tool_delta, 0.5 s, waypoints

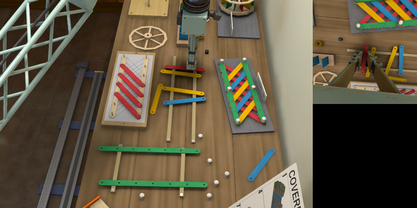R 126 1032 1187, 0 100 0, -14 0 -99, 22. Camera 1079, 0 73 69, 100 0 0

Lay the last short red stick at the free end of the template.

R500499517500500500500
